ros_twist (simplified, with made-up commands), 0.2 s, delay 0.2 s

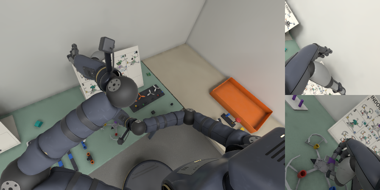R 492 182 36, 25 3 -97, 85 47 24, 4, tips 18 33 106, 19 59 108, 6 44 64, -10 42 58, -22 41 53. L 560 241 536, 90 -38 -20, -35 -92 18, 96, tips 15 12 123, 21 -106 124, 4 -106 125, -13 -107 122, -28 -104 102. Base. Camera 178 285 845, 45 -34 -83, -39 -91 16

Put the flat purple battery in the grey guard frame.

right_twist: {linear: {x: 0.006, y: -0.001, z: -0.062}, angular: {x: 0.08, y: 0.05, z: -0.04}}
right_gripper: {position: 0.000}
right_thumb: {thumb_x: 0.000, thumb_y: 0.000, thumb_z: 0.000}
right_index: {index_x: 0.000, index_y: 0.000, index_z: 0.000}
right_middle: {middle_x: 0.000, middle_y: 0.000, middle_z: 0.000}
right_ring: {ring_x: 0.000, ring_y: 0.000, ring_z: 0.000}
right_little: {little_x: 0.000, little_y: 0.000, little_z: 0.000}
left_twist: {linear: {x: 0.000, y: 0.000, z: 0.000}, angular: {x: 0.00, y: 0.00, z: 0.00}}
left_gripper: {position: 0.096}
left_thumb: {thumb_x: 0.000, thumb_y: 0.000, thumb_z: 0.000}
left_index: {index_x: 0.000, index_y: 0.000, index_z: 0.000}
left_middle: {middle_x: 0.000, middle_y: 0.000, middle_z: 0.000}
left_ring: {ring_x: 0.000, ring_y: 0.000, ring_z: 0.000}
left_little: {little_x: 0.000, little_y: 0.000, little_z: 0.000}
cmd_vel: {linear: {x: 0.000, y: 0.000}, angular: {z: 0.00}}
